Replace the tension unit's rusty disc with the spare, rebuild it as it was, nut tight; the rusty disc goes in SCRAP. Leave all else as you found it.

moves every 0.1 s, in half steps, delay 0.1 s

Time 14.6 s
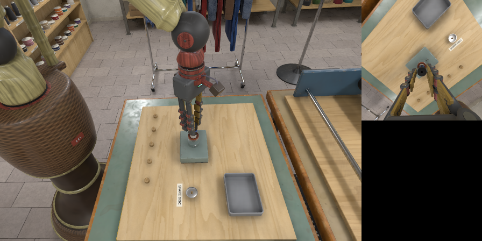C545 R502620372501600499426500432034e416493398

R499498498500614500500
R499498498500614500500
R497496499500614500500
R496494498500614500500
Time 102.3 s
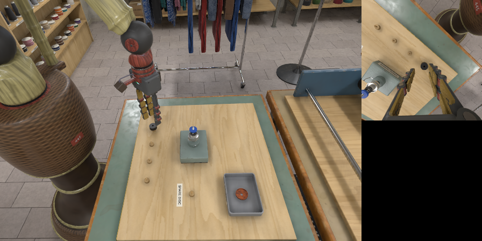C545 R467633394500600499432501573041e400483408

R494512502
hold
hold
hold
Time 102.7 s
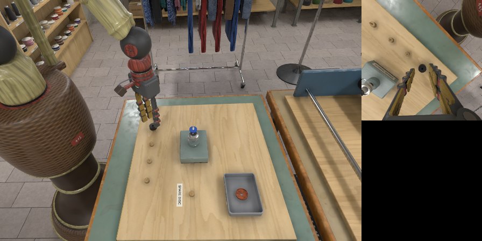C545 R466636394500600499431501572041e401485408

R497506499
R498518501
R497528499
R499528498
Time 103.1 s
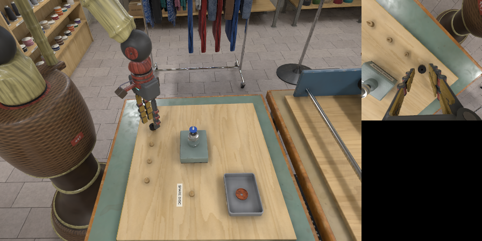C545 R466638395500600499431501572041e402486408

R499522498
R497512499500500500474
R497504499
hold
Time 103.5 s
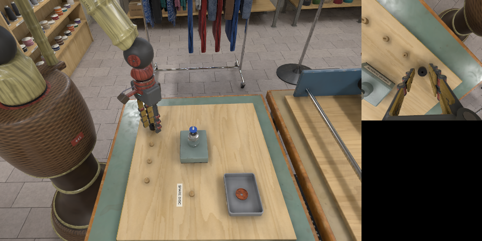C545 R466643394500600499431501572041e406489407

R497498499
hold
hold
hold
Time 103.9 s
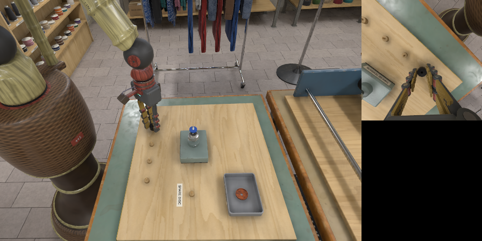C545 R466643394500600499431501572026e406489407

hold
R497486499
R497474499
R499464498
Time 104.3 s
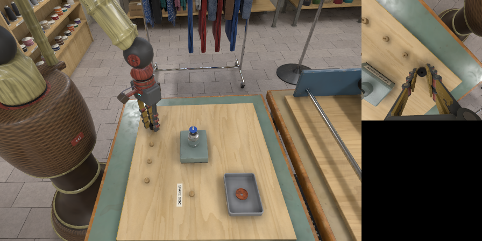C545 R466643394500600499431501572025e405488407

R501462497500498500500
R512462489500486500500
R524460482500472500500
R541452472500466500500
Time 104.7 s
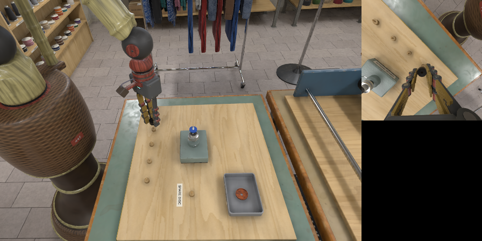C545 R467636394500600499428501569025e402485408

R551446465500464500500
R558446461500464500500
R560446460500464500500
R561448459500466500500
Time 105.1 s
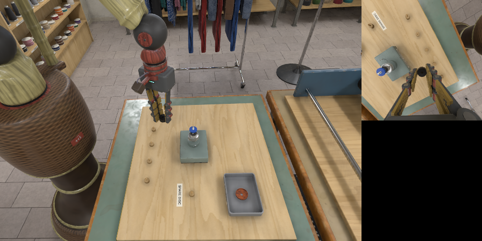C545 R479624386500600499411500546025e403484405

R561450459500466500500
R563456457502464499500
R563462457501464497500
R555478463499466498500
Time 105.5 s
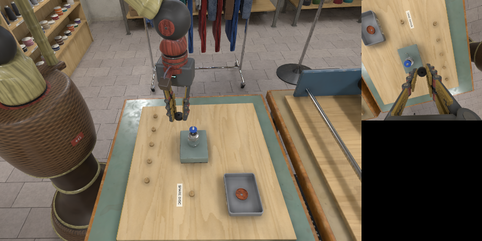C545 R493615377500600500402500521025e408486402

R545492470499468498500
R525506480499478498500
R512512489
R501510497
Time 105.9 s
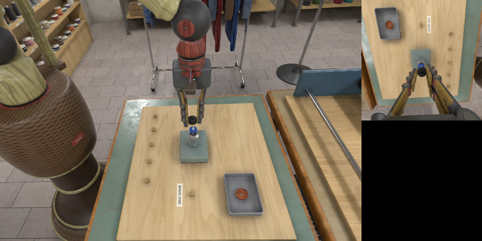C545 R502615372500600499400500502025e414491398

hold
hold
R497502499
R496508498
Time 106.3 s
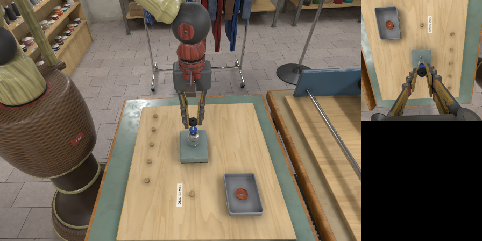C545 R502616372500600499400500502025e415492398

R496510498
R497508499
R497504499
R497504499
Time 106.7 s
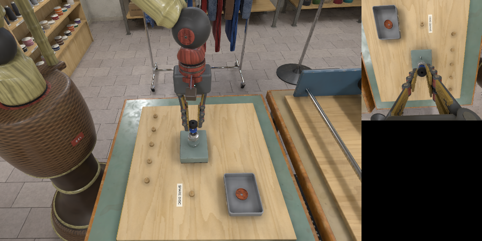C545 R502618371500600499400500502025e416493398

hold
hold
hold
R497500499
R497502499
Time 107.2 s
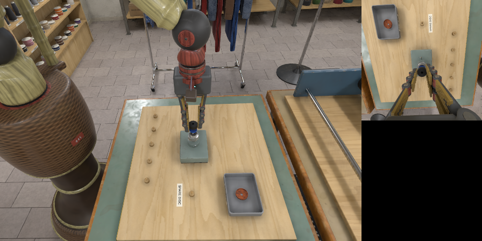C545 R502619371500600499400500502025e416493398

R497504499
R497500499500502500500
R497500499500514500500
R497500499500530500500
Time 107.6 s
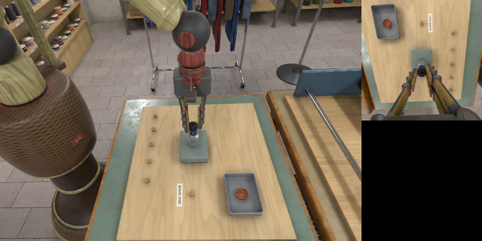C545 R502620371500600499400500504025e417493398

R497500499500548500500
R497500499500566500500
R497500499500586500500
R497500499500602500500
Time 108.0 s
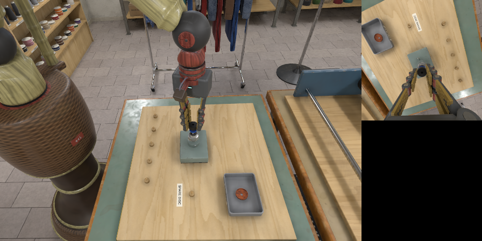C545 R502620371500600499409500541025e417493398

R497500499500608500500
R497500499500610500500
R497500499499612498500
R497500499499612498500
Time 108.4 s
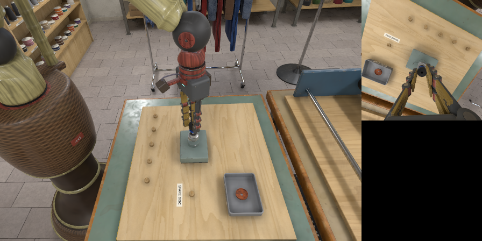C545 R502620371500600499455501589025e417494398

R497500499500610500500
R497500499499610498500
R497500499499610498500
R497500499499612498500
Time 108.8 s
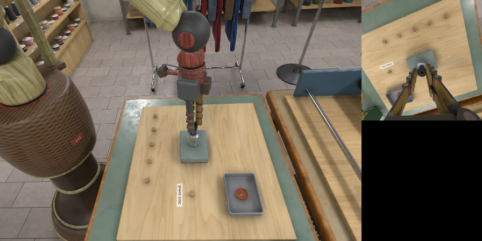C545 R502620371500600499541501591025e417494398

R497500499500612500500
R497500499500610500500
R497500499499610498500
R497500499499612498506
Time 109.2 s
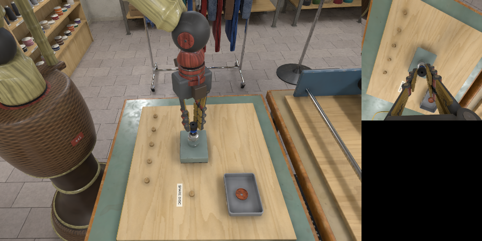C545 R502620371500600500594500534025e417494398

R497500499500612500500
R497500499500610500500
R497500499500610500500
R497500499500610500500
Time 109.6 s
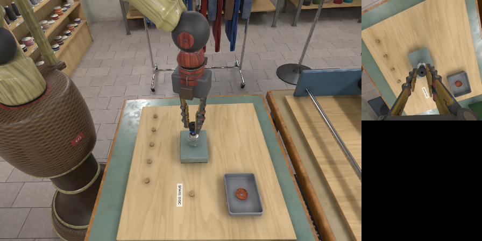C545 R502620372500600500590500457025e417493398

R497500499500612500500
R497500499500612500500
R497500499500610500500
R497500499500604500500
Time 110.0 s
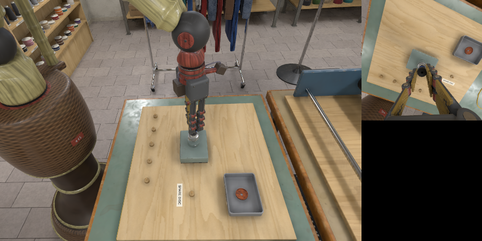C545 R502620372500600500532500405025e417494398

R497500499500568500500
hold
hold
hold
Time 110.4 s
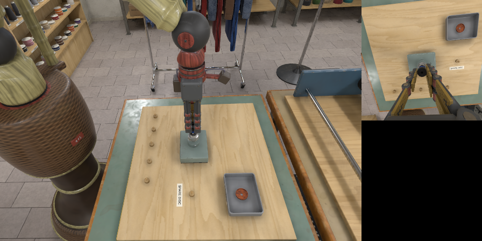C545 R502620372500600500494500400025e417494398

R496498498500500500512
R496498498500492500500
R494498499500454500500
R494498499500412500500
R494498499500390500500
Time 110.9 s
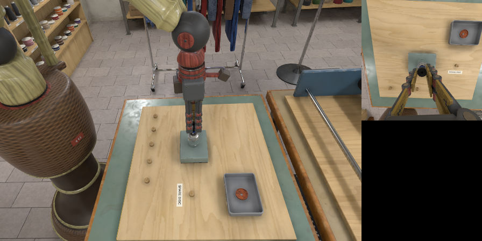C545 R502620372500600500515500401027e416493398

R497496499500386500500
R497494499500384500500
R497496499500384500500
R498496497500386500500
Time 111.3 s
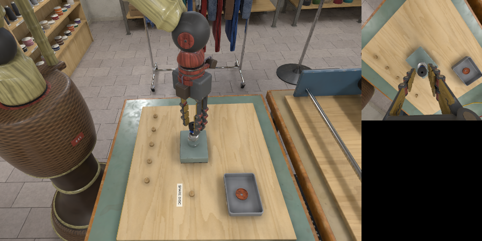C545 R501620372500600499583500445037e416493398

R498496497500386500500
R498496497500386500500
R497496499500384500500
R497496499500384500500
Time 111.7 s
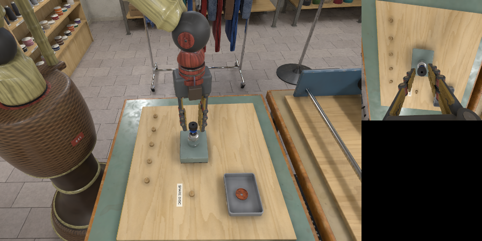C545 R502620371500600499597500524037e416493398

R497496499502386499500
R497498499500386500500
R499498498500386500500
R499496498500386500500
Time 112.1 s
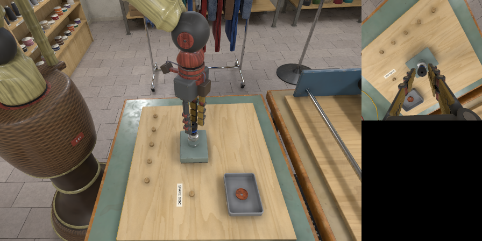C545 R502620371500600499547501588037e416493398

R497496499500386500500
R497496499500384500500
R497496499500384500500
R497496499500386500500
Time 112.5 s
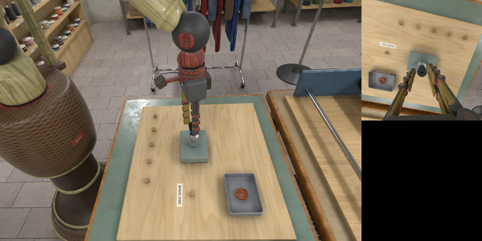C545 R502620371500600499466501594037e416494398

R497498499500386500500
R498498501500386500500
R498496501500386500500
R496496501500384500500
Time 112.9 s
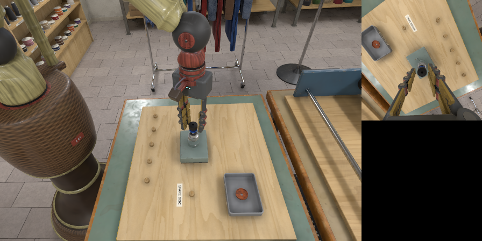C545 R502620371500600499412500548037e417494398

R496496501500384500500
R497496499500386500500
R497496499500386500484
R497498499500386500500
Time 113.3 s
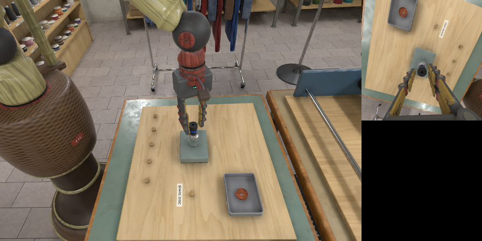C545 R502620372500600499410500457037e417494398

R496498501500392500500
R497496499502430499500
R496496498502480499500
R496496498500542500500
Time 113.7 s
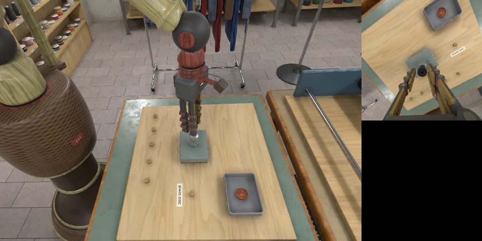C545 R502620372500600500451500413033e416494398

R497496499500588500500
R497496499500612500500
R497496499500616500500
R497496499500616500500
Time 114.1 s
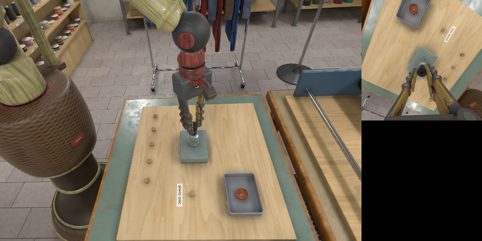C545 R502620372500600499409500458025e416494398

R497496499500614500500
R496496498500614500500
R496496498500616500500
R496496498500616500500
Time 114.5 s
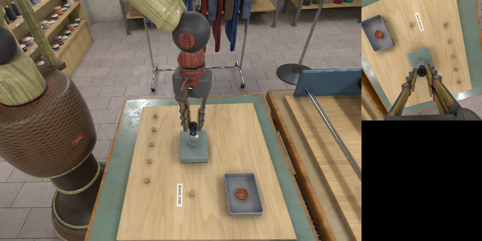C545 R502620371500600499408501539025e416494398

R496496498500614500500
R496496498500614500500
R496496498500616500500
R497496499500616500500
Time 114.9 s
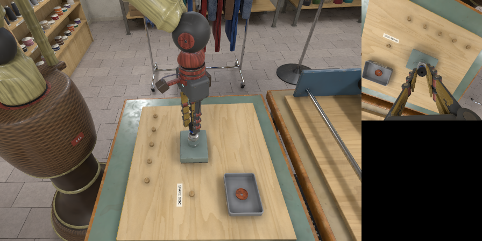C545 R502620371500600499467501594025e416494398

R497496499500616500500
R497496499500614500500
R497496499500614500500
R497496499500616500500
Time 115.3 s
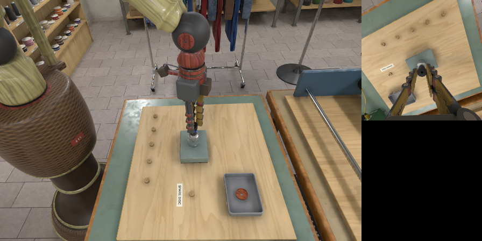C545 R502620371500600500548500588025e416494398

R497496499500616500500
R497496499500614500500
R497496499500614500500
R497496499500616500500
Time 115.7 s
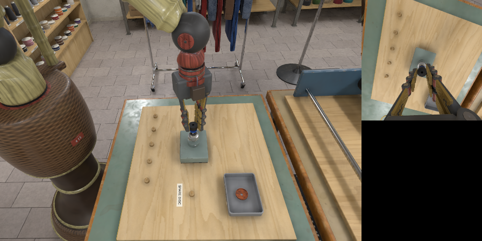C545 R502620371500600500597500524025e416494398

R497496499500616500500
R497496499500616500500
R497496499500614500500
R497496499500614500500
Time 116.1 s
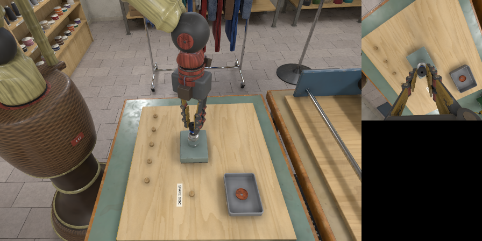C545 R502620371500600500582500443025e416494398

R497496499500616500500
R497496499500616500500
R497496499500608500500
R497496499500568500500
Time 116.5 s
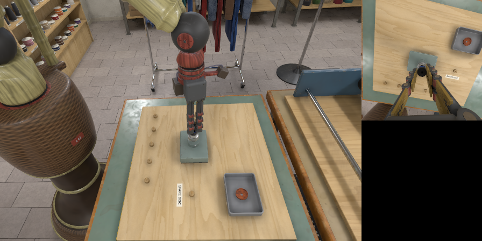C545 R502620372501600499514499401025e416494398

R497496499500526500500
hold
hold
R497496499500500500511
R497496499500492500500
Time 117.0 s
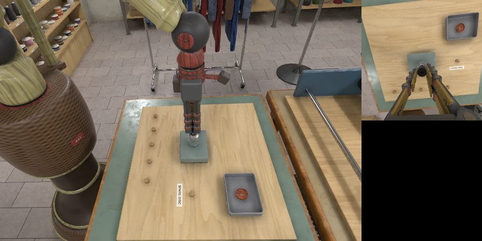C545 R502620372500600499493499400025e416494398

R497496499500452500500
R496496498500410500500
R496496498500390500500
R496496498500386500500
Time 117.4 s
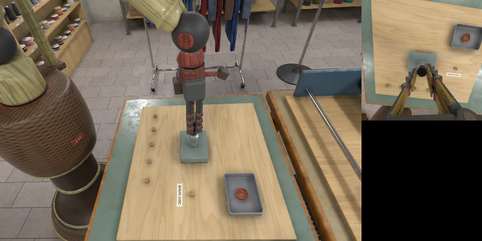C545 R502620372500600499526499403030e416494398

R497496499500386500500
R497496499500384500500
R497496499501384502500
R496496498501386502500
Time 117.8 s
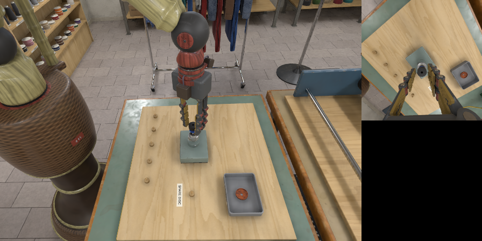C545 R502620371501600499589499454036e416493398

R498498497500386500500
R496498498500386500500
R497496499500386500500
R497496499500384500500
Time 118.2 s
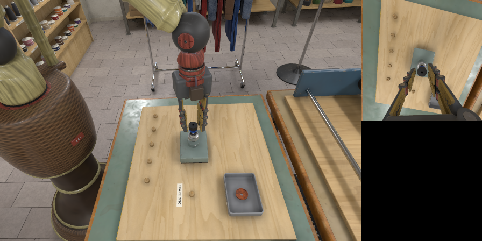C545 R502620371500600499594500534036e416494398

R499496498500384500500
R497498499500386500500
R497496499500386500500
R497496499500386500500
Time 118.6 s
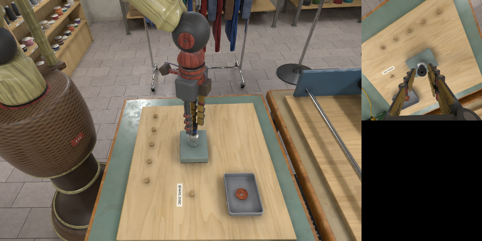C545 R502620371500600499537501593036e416494398

R499496498500386500500
R499498498500384500500
R497498499500384500500
R497496499500386500500
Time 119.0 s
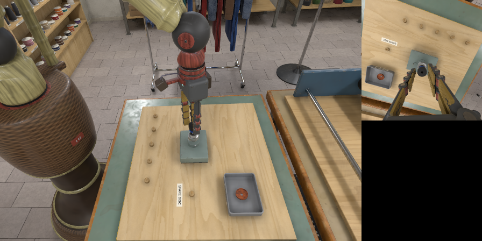C545 R502620371500600499456501590036e417494398

R497496502500386500500
R498496501500386500500
R497496499500386500500
R497496499500384500500
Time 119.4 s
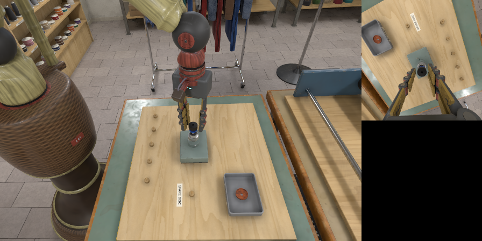C545 R502620372500600499404501528036e417494398

R496496501500384500500
R496496501500386500485
R496496501500386500500
R497498499500392500500
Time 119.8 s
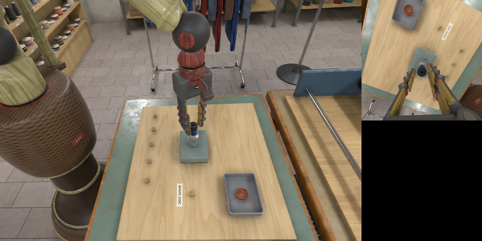C545 R502620372500600499410500457036e416494398

R497498499500430500500
R496496498500480500500
R496496498500542500500
R497496499502590499500
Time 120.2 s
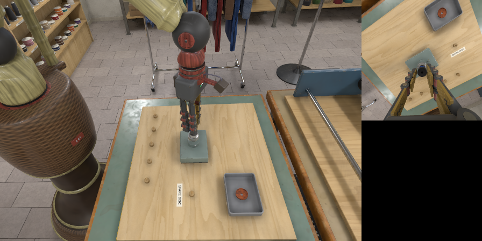C545 R502620372500600499450499413026e416494398

R499496498502612499500
R499496498500614500500
R499496498500614500500
R499496498500616500500
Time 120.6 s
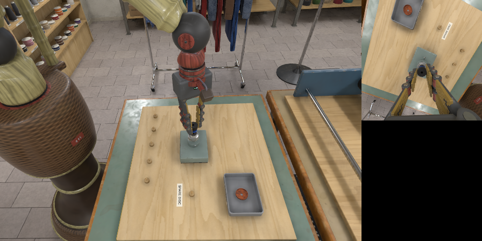C545 R502620372500600500405500468025e417494398

R499496498500616500500
R498496497500616500500
R496496498500614500500
R496496498500614500500
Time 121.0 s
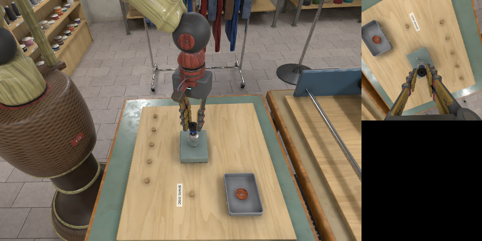C545 R502620371500600500413500549025e417494398

R496496498500616500500
R496496498500616500500
R496496498500614500500
R496496498500614500500
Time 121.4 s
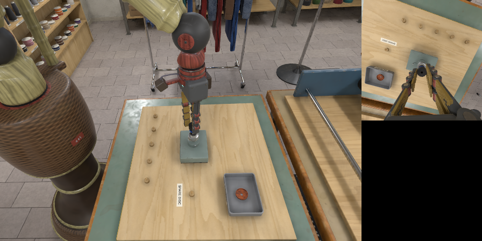C545 R502620371500600500477500597025e416494397

R496496498500616500500
R496496498500616500500
R496496501500616500500
R496496501500614500500
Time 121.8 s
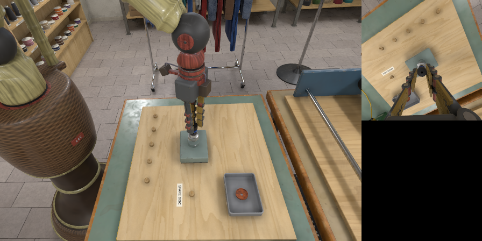C545 R502620371501600500557500582025e416494397

R496496501500614500500
R496496501500616500500
R496496501500616500500
R496496501500614500500
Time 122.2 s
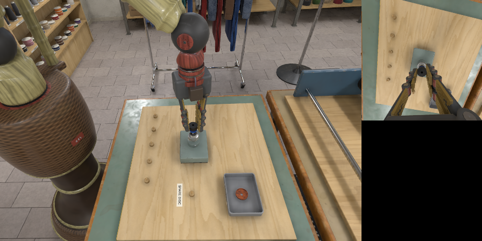C545 R502620371501600499599499513025e416494398

R497496499500614500500
R497496499500616500500
R497496499500616500500
R497496499500616500500
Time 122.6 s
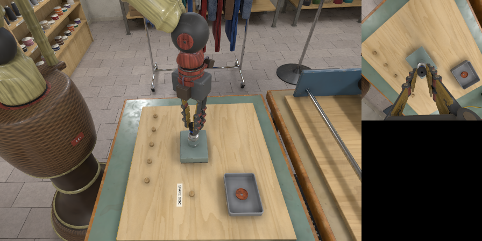C545 R502621371501600499576499435025e416494398

R497496499500614500500
R497496499500606500500
R497496499500568500500
R497496499500528500500
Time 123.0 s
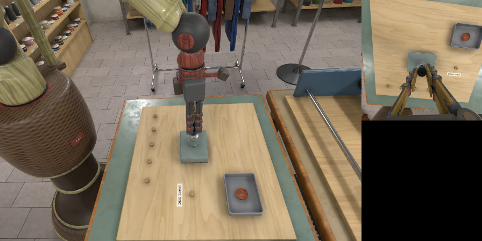C545 R502621372500600499505499400025e416494398

hold
hold
R497496499500498500512
R497496499500490500500
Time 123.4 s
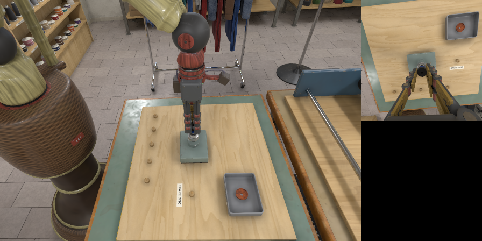C545 R502621372500600499493499400025e416494398

R497496499500452500500
R497496499500412500500
R497496499500390500500
R496496498500386500500
